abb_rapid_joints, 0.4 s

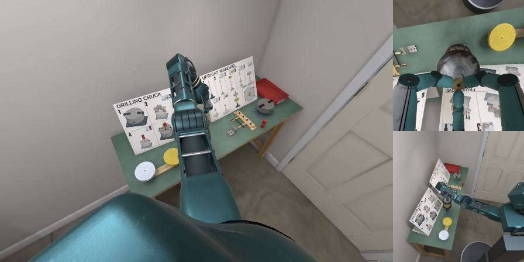R joints -56 68 34 -41 -110 -86, 455 439 269, 0 0 -100, -64 77 0, 19, tips 0 -18 137, 15 9 137, -16 9 137. Torso joints 717. Base. Head 46 52. Camera 82 54 825, 42 44 -79, 72 -69 0
MoveAbsJ [-56.2,68.2,34.5,-40.9,-110.2,-85.6], vmax, fine, tool0;
g_MoveTo 19.2;
Set_thumb [0.0,-17.8,136.5];
Set_index [15.5,8.9,136.8];
Set_middle [-15.6,9.0,136.5];
Set_torso [717.5];
Set_base [0.0,0.0,0.0];
Set_head [46.2,52.3];

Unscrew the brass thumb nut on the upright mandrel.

MoveAbsJ [-56.4,60.0,52.4,-41.4,-104.7,-107.6], vmax, fine, tool0;
g_MoveTo 2.8;
Set_thumb [0.0,-15.8,134.5];
Set_index [10.1,5.7,133.8];
Set_middle [-10.7,6.1,133.6];
